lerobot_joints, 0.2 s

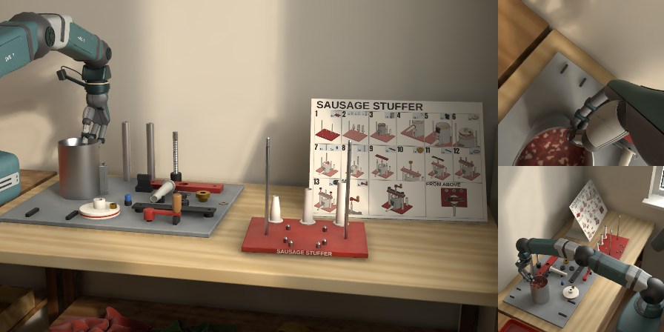R joints -7 72 35 73 8, 709 96 983, -59 2 -81, 80 -2 -59, 6, tips 15 32 124, 21 50 124, 4 54 126. Torso joints 730. Base. Camera -888 -818 1391, 93 28 -25, 29 -96 1
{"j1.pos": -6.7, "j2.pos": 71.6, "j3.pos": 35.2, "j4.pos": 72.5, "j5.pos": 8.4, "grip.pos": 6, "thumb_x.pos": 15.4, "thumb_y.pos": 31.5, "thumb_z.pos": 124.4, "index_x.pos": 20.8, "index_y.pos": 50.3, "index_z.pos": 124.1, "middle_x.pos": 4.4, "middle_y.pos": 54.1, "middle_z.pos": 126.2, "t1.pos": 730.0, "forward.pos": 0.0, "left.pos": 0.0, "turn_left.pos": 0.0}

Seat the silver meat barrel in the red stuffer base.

{"j1.pos": -5.9, "j2.pos": 70.1, "j3.pos": 37.9, "j4.pos": 71.9, "j5.pos": 17.7, "grip.pos": 0, "thumb_x.pos": 16.4, "thumb_y.pos": 51.6, "thumb_z.pos": 117.8, "index_x.pos": 20.2, "index_y.pos": 44.4, "index_z.pos": 121.6, "middle_x.pos": 4.4, "middle_y.pos": 43.6, "middle_z.pos": 121.2, "t1.pos": 730.0, "forward.pos": 0.0, "left.pos": 0.0, "turn_left.pos": 0.0}
